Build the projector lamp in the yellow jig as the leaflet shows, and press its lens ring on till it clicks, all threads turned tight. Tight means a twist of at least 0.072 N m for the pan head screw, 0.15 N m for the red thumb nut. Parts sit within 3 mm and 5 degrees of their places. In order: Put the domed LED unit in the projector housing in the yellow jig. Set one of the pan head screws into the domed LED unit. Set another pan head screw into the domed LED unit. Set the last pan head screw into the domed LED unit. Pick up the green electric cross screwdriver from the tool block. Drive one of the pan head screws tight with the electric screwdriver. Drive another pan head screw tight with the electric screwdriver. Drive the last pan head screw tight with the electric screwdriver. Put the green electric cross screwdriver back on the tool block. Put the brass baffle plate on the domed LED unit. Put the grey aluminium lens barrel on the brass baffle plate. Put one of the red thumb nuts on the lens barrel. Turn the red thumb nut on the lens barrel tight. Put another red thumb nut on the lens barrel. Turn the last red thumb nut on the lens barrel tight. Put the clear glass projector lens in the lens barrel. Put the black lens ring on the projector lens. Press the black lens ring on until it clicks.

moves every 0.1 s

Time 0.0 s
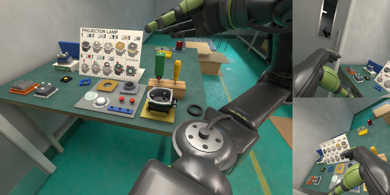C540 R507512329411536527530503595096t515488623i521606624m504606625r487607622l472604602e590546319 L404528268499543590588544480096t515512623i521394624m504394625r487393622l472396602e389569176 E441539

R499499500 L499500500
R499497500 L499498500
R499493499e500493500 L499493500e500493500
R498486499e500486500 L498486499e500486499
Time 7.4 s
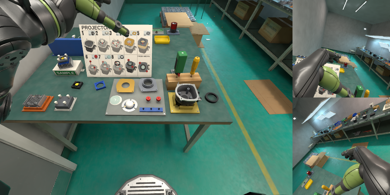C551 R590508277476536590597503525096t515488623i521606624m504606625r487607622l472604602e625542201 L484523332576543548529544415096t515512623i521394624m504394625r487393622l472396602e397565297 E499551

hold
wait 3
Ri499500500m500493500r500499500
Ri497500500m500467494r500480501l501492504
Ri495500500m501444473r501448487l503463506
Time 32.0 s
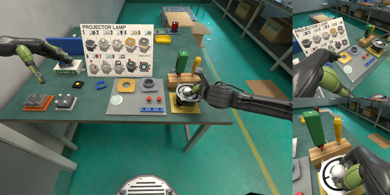C551 R553613353458582540567498574024t515519624i515571626m506544565r490542558l479541553e621563277 L425565334554582480465500406096t515512623i521394624m504394625r487393622l472396602e370564258 E499551

R500499499
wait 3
Rt500505499i501495499m500500502r500500501
R500500499l500500501
R500500499499500500500
Rt500505500m500500501r500500501
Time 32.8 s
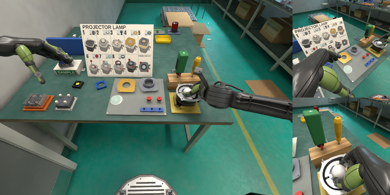C551 R553613353458582539567499574024t515519624i515571625m506544567r490542559l478541554e621563277 L425565334554582480465500406096t515512623i521394624m504394625r487393622l472396602e370564258 E499551

hold
hold
hold
R501499500501501500500
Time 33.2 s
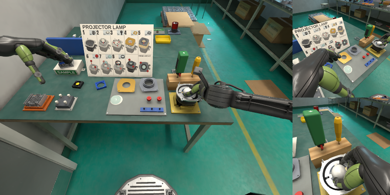C551 R553613353458582539567499574024t515519625i516571625m506544567r490542560l478541554e621563277 L425565334554582480465500406096t515512623i521394624m504394625r487393622l472396602e370564258 E499551

hold
hold
hold
Rt501502500i500498500
Rt500499500i500499500
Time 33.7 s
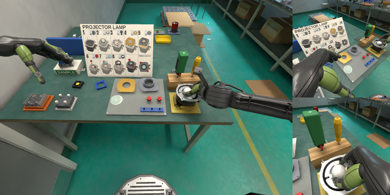C551 R553613354459582540568498573025t515518625i515572626m506544567r490542560l478541554e621563278 L425565334554582480465500406096t515512623i521394624m504394625r487393622l472396602e370564258 E499551

R500498499t500498500i500502500
R500496499t500496500i500504500
R500490499t500492500i500510500m500500502r500499502l500500501
R501483499t500495500i500508500m500499504r500500502l500499503
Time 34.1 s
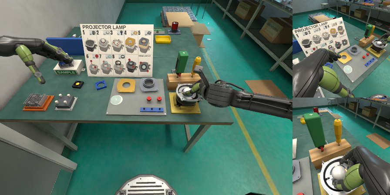C551 R553610354459582540568498573034t515513625i515578626m506544568r490541561l478541555e621562278 L425565334554582480465500406096t515512623i521394624m504394625r487393622l472396602e370564258 E499551

R501479499m500499505r500500502l501498503
R501480499m500500504r500500502l501498503
R501487499m500500503r500500502
R500495499r500500502l500500502
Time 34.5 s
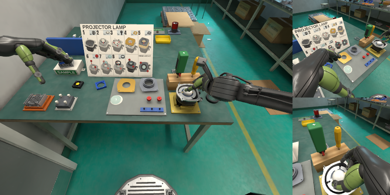C551 R553604354459582540568498573036t515512625i515581626m506544573r490541564l479538558e621560277 L425565334554582480465500406096t515512623i521394624m504394625r487393622l472396602e370564258 E499551

Rr500500502
hold
R500498499t501506500i500494500r500499502
R499494498499499499500t501511500i500488500r500499501
R495491497499497498500t500512500i499488500
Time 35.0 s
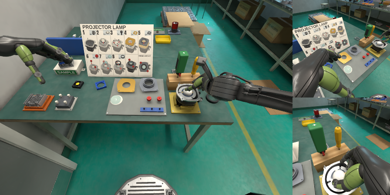C551 R553603353459582540568498574028t515516625i515576626m506543574r490540566l479539559e621559277 L425565334554582480465500406096t515512623i521394624m504394625r487393622l472396602e370564258 E499551

R489493496498494495500t500511500i500487500e495492509
R484496494496491492500t500510500i500494500
R479498493496488490500t500504500i500494500
R477498492496486489500t500505500
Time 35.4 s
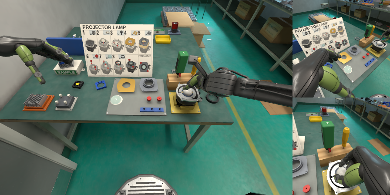C551 R546602351463588531558495582011t515528625i515565626m506543574r490540566l479539559e618557282 L425566334554582480465500406096t515512623i521394624m504394625r487393622l472396602e370564258 E499551

R476498492495486488500t500508497i501489497r500500499
R476499492495486488500t500503500i500499500r499500500
R476501491495486489500
R476502491495487489500r500500501
